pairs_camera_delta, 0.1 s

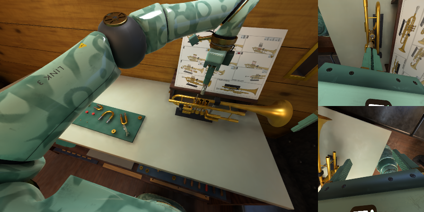R 423 108 284, 0 68 74, 26 71 -65, 110. L 186 -100 428, -1 67 74, 51 -64 58, 3. Base. Head 15 48. Camera 524, 0 -67 -74

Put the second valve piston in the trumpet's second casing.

R: position x=-1 y=-1 z=+0 | L: position x=+11 y=+20 z=+23 rotation rx=+0.0 ry=+0.0 rz=-0.7 grip=-3 | base forward=+0 left=+0 turn_left=+0.0 | head pan=-0.2 tilt=+0.0
